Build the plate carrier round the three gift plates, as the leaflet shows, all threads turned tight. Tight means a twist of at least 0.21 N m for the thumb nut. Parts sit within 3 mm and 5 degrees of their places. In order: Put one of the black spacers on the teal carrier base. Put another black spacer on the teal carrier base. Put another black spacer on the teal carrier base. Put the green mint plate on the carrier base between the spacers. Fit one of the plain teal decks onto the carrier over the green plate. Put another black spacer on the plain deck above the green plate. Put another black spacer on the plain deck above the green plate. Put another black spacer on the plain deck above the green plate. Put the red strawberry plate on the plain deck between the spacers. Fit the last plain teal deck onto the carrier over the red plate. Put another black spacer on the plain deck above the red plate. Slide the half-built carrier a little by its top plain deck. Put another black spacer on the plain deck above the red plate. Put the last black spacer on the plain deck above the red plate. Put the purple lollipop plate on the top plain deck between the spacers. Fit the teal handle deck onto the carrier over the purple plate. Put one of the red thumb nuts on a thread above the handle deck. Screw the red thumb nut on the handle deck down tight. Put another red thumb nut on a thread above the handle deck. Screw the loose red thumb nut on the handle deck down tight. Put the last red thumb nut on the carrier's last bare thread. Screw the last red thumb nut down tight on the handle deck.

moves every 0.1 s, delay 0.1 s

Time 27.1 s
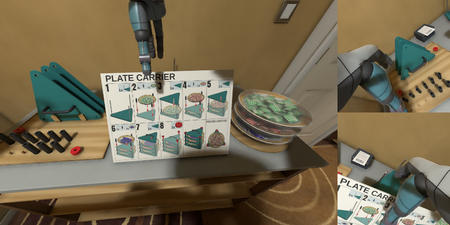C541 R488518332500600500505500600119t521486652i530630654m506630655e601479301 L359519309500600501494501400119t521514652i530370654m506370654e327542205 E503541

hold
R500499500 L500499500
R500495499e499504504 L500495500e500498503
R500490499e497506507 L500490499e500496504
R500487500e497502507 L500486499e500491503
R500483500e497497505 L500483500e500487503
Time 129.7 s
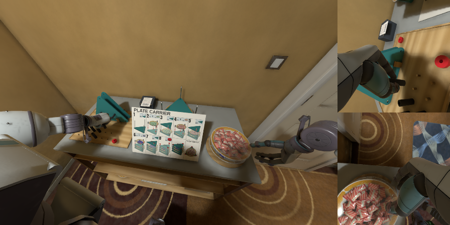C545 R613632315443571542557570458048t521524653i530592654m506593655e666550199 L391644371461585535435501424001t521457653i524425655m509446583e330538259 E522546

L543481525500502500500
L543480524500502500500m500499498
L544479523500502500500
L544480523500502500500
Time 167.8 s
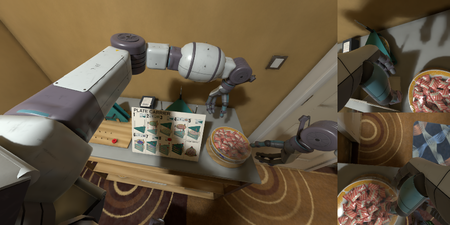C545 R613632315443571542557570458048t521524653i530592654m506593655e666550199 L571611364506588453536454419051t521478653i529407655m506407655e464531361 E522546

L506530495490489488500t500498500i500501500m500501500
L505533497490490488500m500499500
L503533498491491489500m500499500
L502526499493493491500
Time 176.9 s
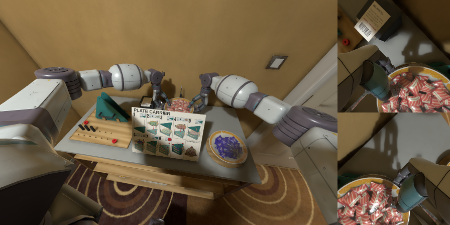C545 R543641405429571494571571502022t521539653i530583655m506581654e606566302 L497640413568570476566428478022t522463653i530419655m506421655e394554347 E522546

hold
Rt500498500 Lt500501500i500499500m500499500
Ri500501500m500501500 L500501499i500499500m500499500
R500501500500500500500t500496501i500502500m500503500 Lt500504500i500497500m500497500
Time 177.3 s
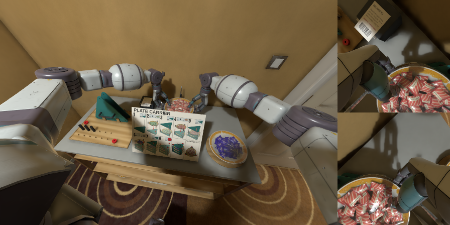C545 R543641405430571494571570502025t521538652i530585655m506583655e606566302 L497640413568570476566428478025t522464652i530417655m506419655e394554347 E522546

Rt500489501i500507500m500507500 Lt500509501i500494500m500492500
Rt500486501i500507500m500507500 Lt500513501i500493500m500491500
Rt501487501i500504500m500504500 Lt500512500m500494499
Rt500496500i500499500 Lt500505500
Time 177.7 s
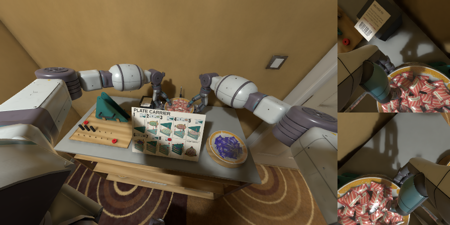C545 R542641405430571494571571502044t521527653i530592655m506590655e606566302 L497640413567570476567429478043t522474653i530411655m506411655e394554347 E522546

Lt500499500
Rt500502500
R504500499 L496500501
R509500499 L491500502
R515498498 L485498502
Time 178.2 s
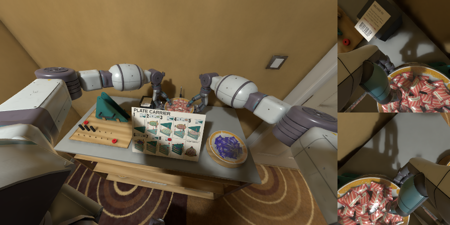C545 R543641405430571494571570502045t521525653i530590655m506590655e606566302 L497640413567570476567429478045t522475653i530410655m506410654e393554347 E522546

R519495497 L481495503
R517483497e513489495 L483483503
R511471498e512482497 L488471501
R508465499 L492466501
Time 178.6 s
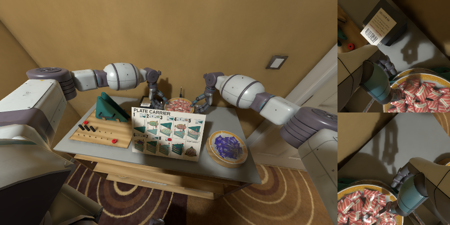C545 R550638404430571494571571501044t521525653i530590655m506590655e611564299 L489637414567570476567429478045t522475653i530409655m506410654e389553344 E522546

R505470498 L495470500e495486498
R503479499 L497479500e497489499
R503486501 L499485502
R501496501 L499496500
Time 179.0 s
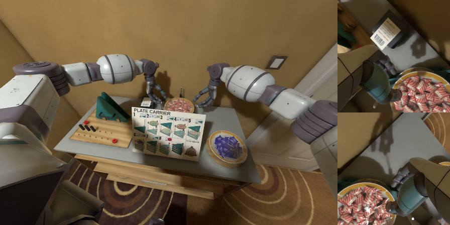C545 R553625404430571494571570502044t521525653i530590655m506590655e614557299 L487624415567570477567429478045t522475653i530409655m506410654e386547344 E522546

R500498501
hold
hold
hold
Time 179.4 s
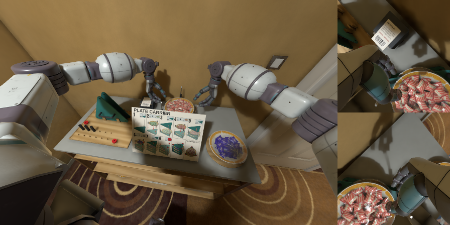C546 R553624404430571494571570502044t521525653i530590655m506590655e614557299 L487623415567570476567429478045t522475653i530409655m506410654e385547343 E522546

hold
R504497500500503501500t500504500i500496500m500496500 L496499498501503501500t500496500i500505499m500503500
R508494500500506503500t500506500i500494500m500494500 L489499496502506502500t500493500i500508499m500507500
R514494499499510506500 L481497492504510503500t500490500i500511500m500509500
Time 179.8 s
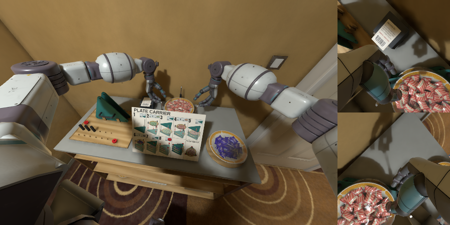C545 R553623404429571495571571500043t522526654i530589655m506589655e615557299 L486623414566571475567429477043t522474653i530411655m506410654e385546343 E522546

R517498498499512508500t500504499i500497499m500498499 L474496488506513505500t499491500i500504500m500505500
R516503498499511507500t500501500i500499500m500499500 L470496487506515506500t499497500i500504500m500505500
R511505499499508505500 L469497488506516506500t500497500i500503500m500504500
R506503501 L469498490506516506500i500503500m500501500
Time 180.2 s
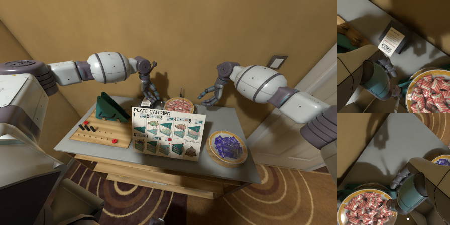C545 R560622404423564506563577489032t522532653i530584654m506584654e620559294 L475621410556577470565436459025t521464653i530419654m506419654e377545338 E522546

L469497491506516506500t500499500i500501500m500501500
R499501500500500500500 L469497492506516506500t500499500i500501500
L469497492506516505500t500494498i500504499m500503499
L470497493506516505500t500499500i499500500m500501500e480493482
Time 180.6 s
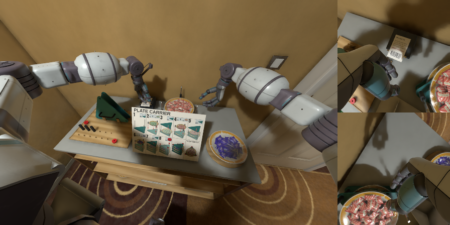C546 R561623404422562508561578486032t522531653i530584655m506584655e621560293 L461621405541585466558447438021t521463653i530422655m506421654e368543331 E522546

L470496495506516506500i500499500
L469497496506515506500
L469497497507515506500
L468498498507516506500
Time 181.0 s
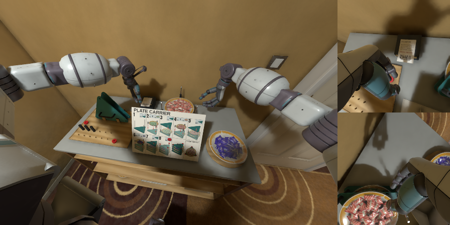C545 R561623404422562509561578486032t522531653i530584655m506584655e621561293 L447619403525591466545458421019t521462653i530422654m506422654e360540323 E522546

L469498499506516506500
L469498500506515506500
L469497502507515506500
L468498503507516506500
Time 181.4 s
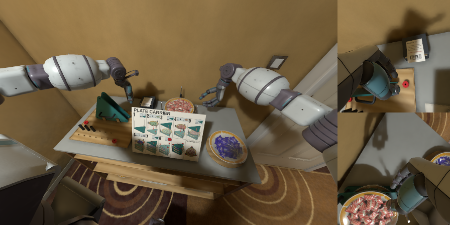C545 R561623404422562508561578486032t522531653i530584655m506584655e621561293 L432619403509596472528470409019t521462653i530422654m506422654e353540314 E522546

L468498504506516506500
L468498505506515505500
L468498506507515505500
L468498507507515506500
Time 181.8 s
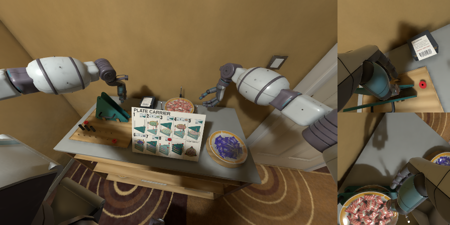C545 R561623404422562508561578486032t522531653i530584655m506584655e621561293 L418618405494598481508481402019t521462653i530422654m506422654e346539304 E522546

L470498508506514505500
L477499507504511504500
L485500504503507503500
L493500502
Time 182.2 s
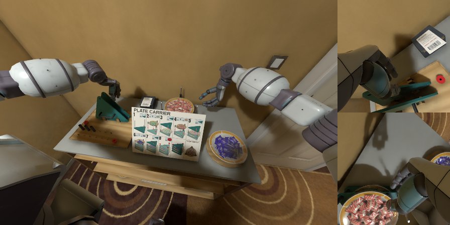C545 R561623404422562509561578486032t522531653i530584655m506584655e621560293 L405617409483598492488490401019t521462653i530422654m506422654e342538297 E522546

L498500500501501500500
L500500500
hold
hold
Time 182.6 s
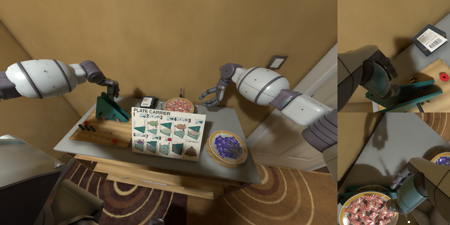C545 R561623404422562508561578486032t522531653i530584655m506584655e621560293 L403617409482598494485491401019t521462653i530422654m506422654e341538295 E522546

L499504500
L498509500500501500500
L497513500
L497516499
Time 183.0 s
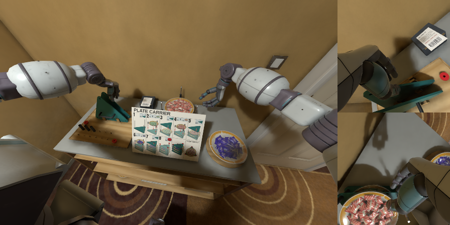C545 R561623404422562508561578486032t522531653i530584655m506584655e621560293 L402619409482598494484491402019t521462653i530422654m506422654e341538295 E522546

L497517499
L496517499
L497514499
L498510499
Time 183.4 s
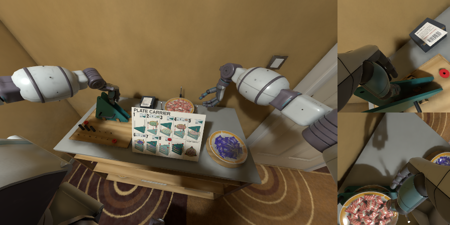C545 R561623404422562508561578486032t522531653i530584655m506584655e621560293 L401627409482598494484491402019t521462653i530422654m506422654e341539296 E522546

L499505499
hold
hold
L500500500t500498500i500501500m500501500
Lt500495500i500504500m500505500
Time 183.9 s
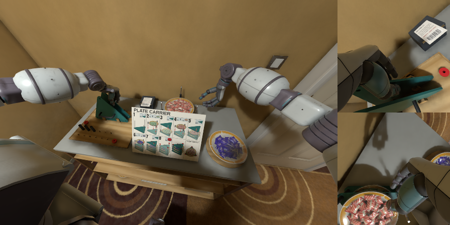C545 R561623404422562508561578486032t522531653i530584655m506584655e621560293 L400628408482598494485491402019t521462653i530422654m506422654e341539296 E522546

Lt500495500
Lt500495500i500504500m500505500
Lt500496500i500504500m500505500
Lt500495500i500504500m500505500
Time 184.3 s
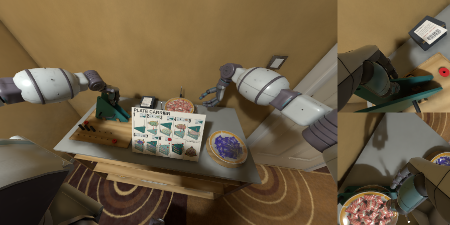C545 R561623404422562508561578486032t522531653i530584655m506584655e621560293 L400629408482598494485491402009t521456653i530427654m506428654e341539296 E522546

Lt500495500i500505500m500505500
Lt500501500i500505500m500502500
Li500505500m500500499
Lt500493498i500502499m500502499
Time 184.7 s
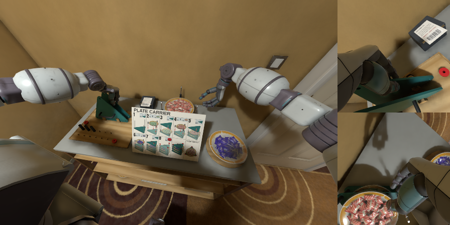C545 R561623404422562508561578486032t522531653i530584655m506584655e621560293 L400628408482598494484491402004t521456654i530432655m506431655e341539296 E522546

Lt501483495i500505497m500505498
Lt502476492i499510495m500507497
L500499500t503477492i499512495m500508497
L500494500
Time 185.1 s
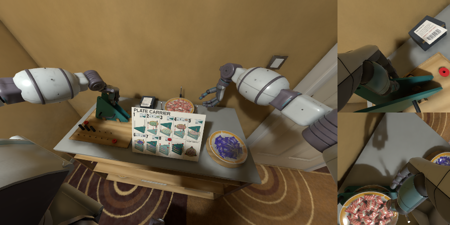C545 R561623404422562508561578486032t522531653i530584655m506584655e621561293 L400629408482598494484491402001t521453653i530432654m505432654e341539296 E522546

L500486501
L500472501m501508496
L502459500
L509452498
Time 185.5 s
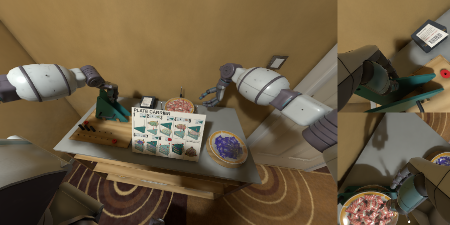C546 R561623404422562508561578486032t522531653i530584655m506584655e621560293 L400620408482598495484492402001t521453653i530432654m505431655e341538294 E522546

L517451497
L524454497499499500500
L530457499498499499500
L532459504496496495500
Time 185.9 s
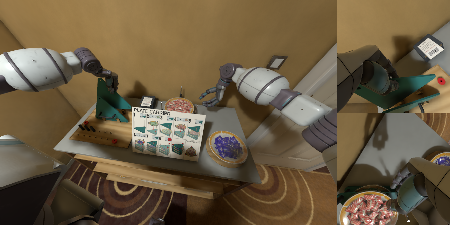C545 R561623404422562508561578486032t522531653i530584655m506584655e621561293 L408600407483598494485492401000t521452653i530432654m505432655e340537294 E522546

L531461508494493491500e513495525
L526466512493492488500e514493524
L523468515492490487500
L519473515492490487500
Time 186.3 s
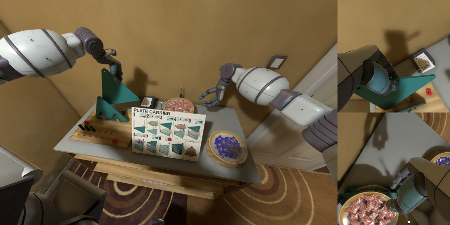C545 R561623404422562508561578486032t522531653i530584655m506584655e621561293 L421584411499599485493485401000t521452653i530432654m505432655e345535303 E522546

L517479515492490487500
L517481514492490486500
L517485512492490487500
L518490509492490488500
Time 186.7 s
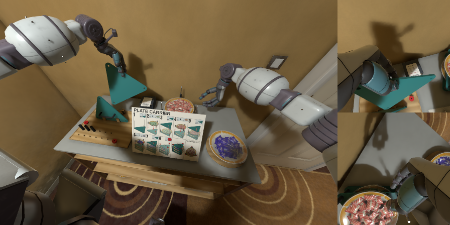C545 R561623404422562508561578486032t522531653i530584655m506584655e621561293 L430575416522594474504473404000t521452653i530432654m505432655e351533311 E522546

L518494507491489488500t502479492m501509495
L519498506491489488500
L519500505491489488500e507498509
L519502504491489489500
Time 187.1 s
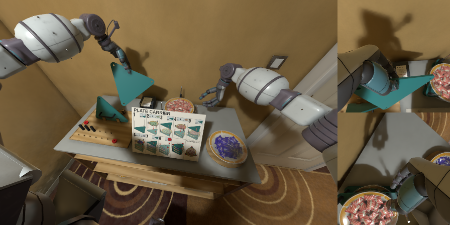C545 R561623404422562508561578486032t522531653i530584655m506584655e621560293 L439572419543584467512459410000t521452653i530432654m506432654e355533317 E522546

L519504503491489489500
R500499500 L519506502491490488500
L520508501490490488500
L520510500490489489500
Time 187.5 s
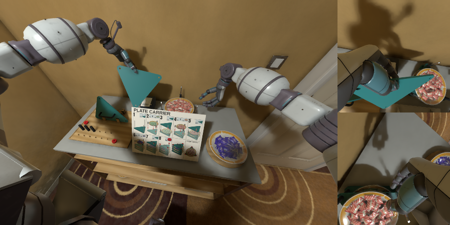C545 R561623404422562508561578486032t522531653i530584655m506584655e621560293 L448574420562570464517444419000t521453653i530432654m506432654e357534320 E522546

L520510500490489489500
L520511499490489489500
L520512498490489489500
L521514497490489489500
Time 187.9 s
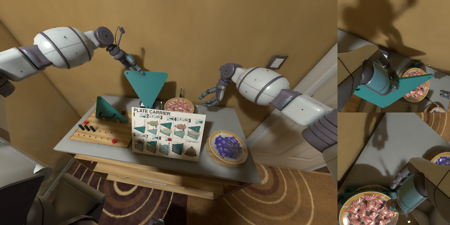C545 R561623404422562508561578486032t522531653i530584655m506584655e621560293 L458578420578553466519429432000t521453653i530432654m506432654e358536321 E522546

L521515497489489489500
L521515497489489489500
L522516497490490489500e501505501
L522516496490490489500e501504501
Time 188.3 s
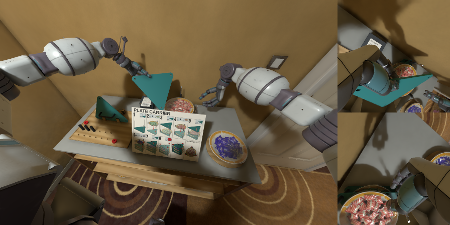C545 R561623404422562508561578486032t522531653i530584655m506584655e621560293 L468583419590534473516417447000t521453653i530432654m506432654e359539322 E522546

L522516495489489489500
L522516495489489489500
L522517495489489489500
L522517495489489489500
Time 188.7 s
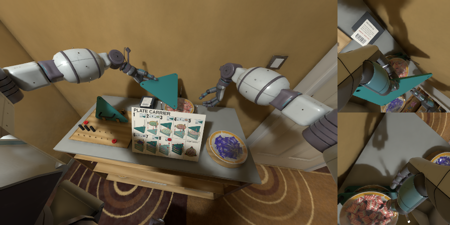C545 R561622404422562508561578486032t522531653i530584655m506584655e621560293 L478590418598516484509407464000t521453653i530432654m506432654e360542323 E522546

L522517495490489490500
L522516495490489490500
L523516495490489489500
L524517495489489489500
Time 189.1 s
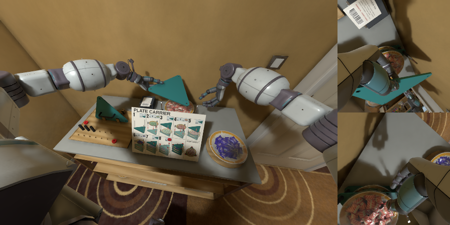C545 R561622404422562508561578486032t522531653i530584655m506584655e621560293 L488596416600499499499402479000t521453653i530432654m506432654e361546323 E522546

L524518494489490489500
L521523495491491490500
L517527496492492492500e507515504
L511523497495495495500e506512503
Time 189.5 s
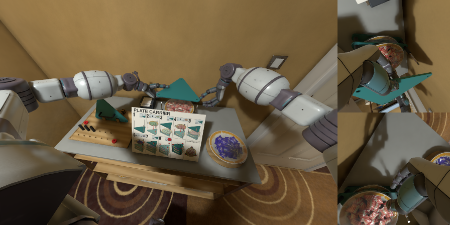C545 R561623404422562508561578486032t522531653i530584655m506584655e621560293 L498605415598485515486401493001t521453653i530432654m506432654e364553325 E522546

L504516498498498497500e503508501
L500509499500499499500e501505500
hold
L500500500
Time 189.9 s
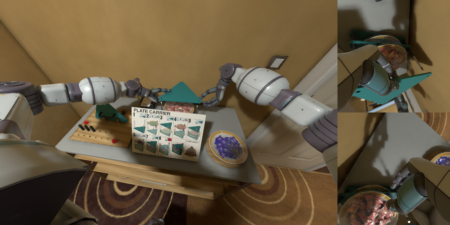C545 R561623404422562508561578486032t522531653i530584655m506584655e621560293 L500611415596482519482402495001t521453653i530432654m506432654e366557326 E522546

hold
hold
hold
hold
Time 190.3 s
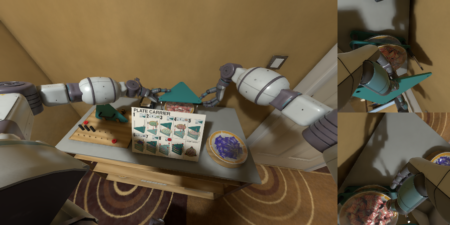C545 R561623404422562508561578486032t522531653i530584655m506584655e621560293 L500611415597482519483402495001t521453653i530432654m506432654e365557326 E522546

L500502500
L500504500
L500505500500501500500
L499505500
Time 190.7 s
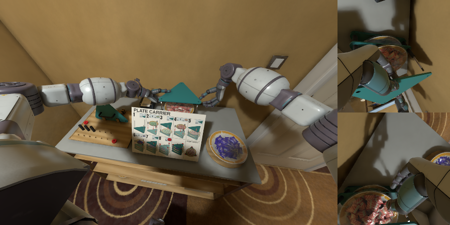C545 R561623404422562508561578486032t522531653i530584655m506584655e621560293 L500612415597482519483402495001t521453653i530432654m506432654e366557326 E522546

L499505500500501500500
L500505500
L500505499
L500506499500500501500
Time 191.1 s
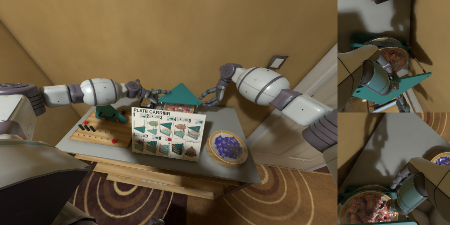C545 R561622404422562508561578486032t522531653i530584655m506584655e621560293 L500614415597482517483402495001t521453653i530432654m506432654e366558326 E522546

L500506500
L500505500
L500506500
L499505500e501509498
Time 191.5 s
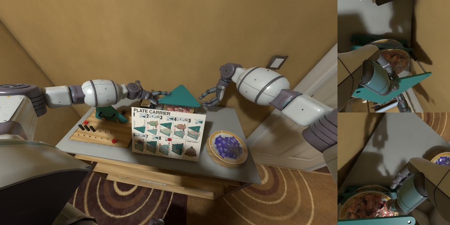C545 R561622404422562508561578486032t522531653i530584655m506584655e621560293 L500617414597484517484401495001t521453653i530432654m506432654e367559327 E522546

L500505500
L500506500
L500505500500500499500
L500505500
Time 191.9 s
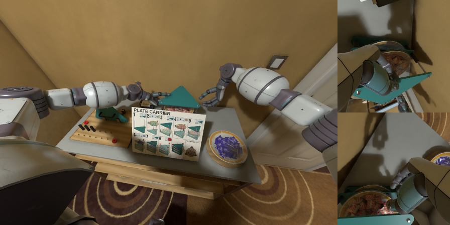C545 R561623404422562508561578486032t522531653i530584655m506584655e621560293 L500620415597484517484401495001t521453653i530432654m506432654e367562326 E522546

L500504500
L500503500
Lt501479493
hold
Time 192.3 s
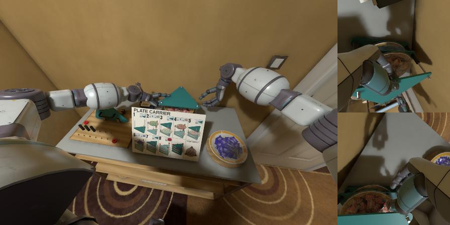C545 R561623404422562508561578486032t522531653i530584655m506584655e621560293 L500622415597483517484401495001t521453653i530432654m506432654e368564326 E522546

hold
R495499500
R490499501
R481498503
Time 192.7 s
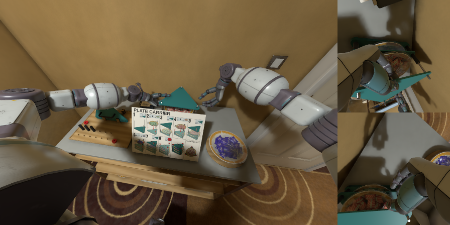C545 R559622404422562508561578486032t522531653i530584655m506584655e621561293 L499622415597483517484401495001t521453654i530432654m506432654e367564326 E522546

R473497504e489497510 L500500500
R470496504e487496511
R471496504e487497511
R475496504
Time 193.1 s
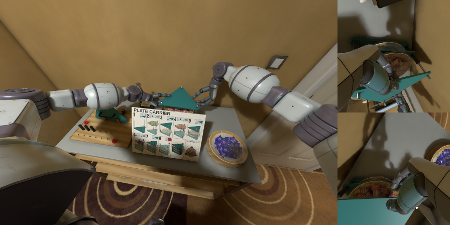C545 R548621405422562508561578486032t522531653i530584655m506584655e617560297 L500622415597483517484401495001t521453654i530432654m506432654e368564326 E522546

R478497503
R484496502
R489497502
R494499501
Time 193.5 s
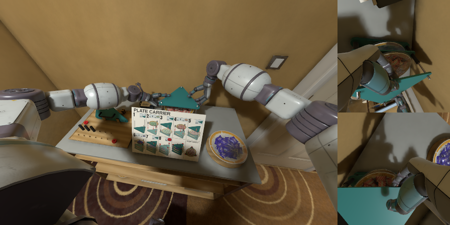C545 R540620406422562508561578486032t522531653i530584655m506584655e612559300 L500621415597483517484401495001t521453654i530432654m506432654e368564326 E522546

hold
R500500500
hold
hold
L501497500498503507500t501489496i500506498m500505498e503490506
